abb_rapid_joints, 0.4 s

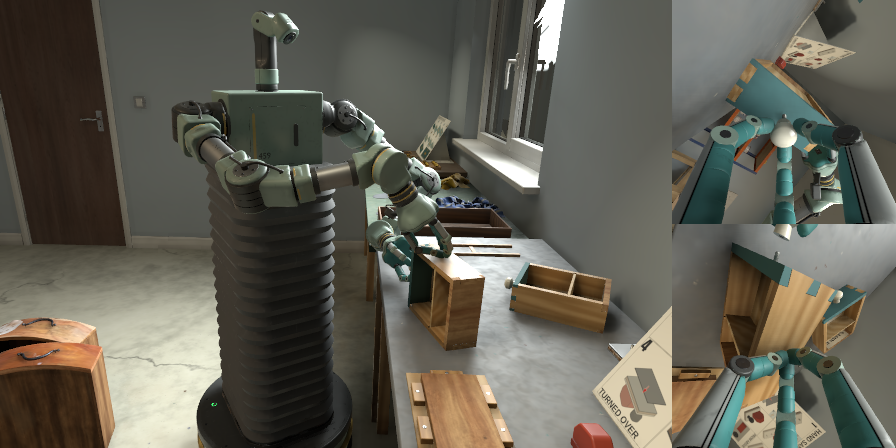R joints 73 -2 -71 70 90 -80 23, 583 188 991, 23 52 -82, 32 76 57, 0, tips 0 -1 144, 5 7 146, -5 7 146. L joints 17 56 -74 120 -52 -68 21, 453 218 901, 97 -23 0, 21 92 34, 24, tips 0 20 146, 18 -10 146, -17 -9 146. Torso joints 409. Base. Camera 1309 -467 1365, -84 45 -31, 47 88 1
T_ROB_R: MoveAbsJ [73.5,-1.8,-70.6,70.2,89.6,-79.7,22.7], vmax, fine, tool0;
T_ROB_R: g_MoveTo 0.0;
T_ROB_R: Set_thumb [0.0,-1.2,143.5];
T_ROB_R: Set_index [5.3,6.6,146.0];
T_ROB_R: Set_middle [-5.0,6.8,146.1];
T_ROB_L: MoveAbsJ [16.5,55.8,-73.8,120.3,-52.3,-67.7,20.6], vmax, fine, tool0;
T_ROB_L: g_MoveTo 24.5;
T_ROB_L: Set_thumb [0.0,20.3,145.8];
T_ROB_L: Set_index [18.1,-10.4,146.3];
T_ROB_L: Set_middle [-17.1,-9.4,146.4];
Set_torso [408.5];
Set_base [0.0,0.0,0.0];

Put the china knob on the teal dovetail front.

T_ROB_R: MoveAbsJ [73.0,-2.2,-70.9,69.3,89.2,-79.5,22.1], vmax, fine, tool0;
T_ROB_R: g_MoveTo 36.7;
T_ROB_R: Set_thumb [0.0,20.3,128.3];
T_ROB_R: Set_index [-25.7,-14.2,117.1];
T_ROB_R: Set_middle [26.0,-14.5,116.9];
T_ROB_L: MoveAbsJ [17.6,55.0,-73.4,119.3,-51.4,-66.8,19.9], vmax, fine, tool0;
T_ROB_L: g_MoveTo 9.9;
T_ROB_L: Set_thumb [0.0,10.5,141.7];
T_ROB_L: Set_index [4.4,-3.9,140.3];
T_ROB_L: Set_middle [-4.3,-3.3,140.8];
Set_base [-0.1,0.0,0.0];
